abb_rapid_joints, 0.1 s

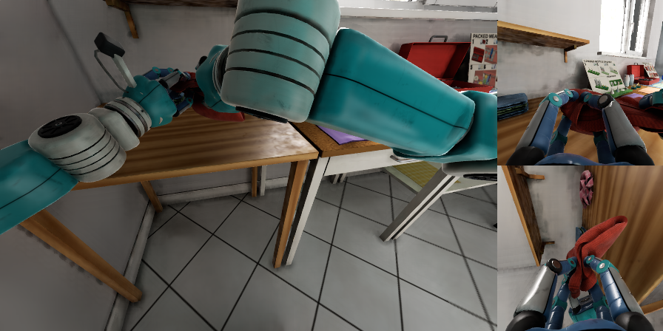R joints 46 22 -62 119 -21 -85 -66, 497 -25 928, 95 18 -25, -30 67 -68, 8, tips 0 -11 124, 11 0 125, 0 11 124, -11 0 125. L joints 28 22 -41 99 119 17 46, 562 41 926, 82 -54 21, -51 -51 69, 7, tips 0 10 124, 12 0 124, 0 -11 125, -11 0 124. Torso joints 391. Base. Head -11 37. Camera 162 -17 996, 78 -16 -60, -20 -98 0
T_ROB_R: MoveAbsJ [46.1,21.7,-61.7,118.8,-21.0,-84.8,-65.7], vmax, fine, tool0;
T_ROB_R: g_MoveTo 8.3;
T_ROB_R: Set_thumb [0.0,-11.2,124.3];
T_ROB_R: Set_index [11.2,0.0,125.1];
T_ROB_R: Set_middle [0.0,10.5,124.4];
T_ROB_R: Set_ring [-11.1,0.0,124.9];
T_ROB_L: MoveAbsJ [27.8,22.0,-40.9,98.9,119.2,16.7,46.1], vmax, fine, tool0;
T_ROB_L: g_MoveTo 7.5;
T_ROB_L: Set_thumb [0.0,10.3,124.4];
T_ROB_L: Set_index [12.3,0.0,124.0];
T_ROB_L: Set_middle [0.0,-10.5,124.6];
T_ROB_L: Set_ring [-11.4,0.0,124.1];
Set_torso [390.8];
Set_base [0.0,0.0,0.0];
Set_head [-11.4,37.2];

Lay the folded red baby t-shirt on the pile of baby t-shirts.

T_ROB_R: MoveAbsJ [45.6,20.4,-61.4,118.5,-23.4,-89.3,-65.4], vmax, fine, tool0;
T_ROB_R: g_MoveTo 0.0;
T_ROB_R: Set_thumb [0.0,6.4,113.8];
T_ROB_R: Set_index [-14.8,0.0,108.6];
T_ROB_R: Set_middle [0.0,-12.9,109.8];
T_ROB_R: Set_ring [14.1,0.0,108.8];
T_ROB_L: MoveAbsJ [29.6,18.9,-38.2,93.7,115.7,7.6,49.8], vmax, fine, tool0;
T_ROB_L: g_MoveTo 0.0;
T_ROB_L: Set_thumb [0.0,-7.1,114.0];
T_ROB_L: Set_index [-10.6,0.0,109.8];
T_ROB_L: Set_middle [0.0,14.6,108.5];
T_ROB_L: Set_ring [11.0,0.0,109.4];
